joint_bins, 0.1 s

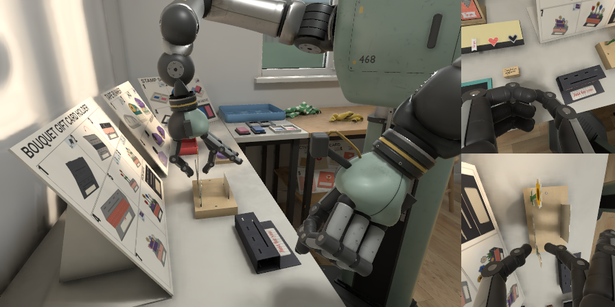R joints 114 48 -125 110 -69 17 -1, 470 -274 102, -12 6 -99, -85 51 13, 20, tips 0 -20 145, 23 99 132, 0 18 146, -23 100 132. L joints 112 40 -128 124 -30 -18 -153, 526 66 119, 40 -43 -81, -73 -69 0, 0, tips 0 0 145, 23 -11 108, 0 -12 108, -23 -11 108. Torso joints 668. Base. Camera 788 216 355, -61 -71 -35, -75 66 -1

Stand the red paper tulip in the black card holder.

127 128 128 128 129 127 128 23 128 128 128 128 128 128 128 128 128 128 128 128 128 128 128 128 128 128 128 0 128 128 128 128 128 128 128 128 128 128 128 128 128 128 128 128
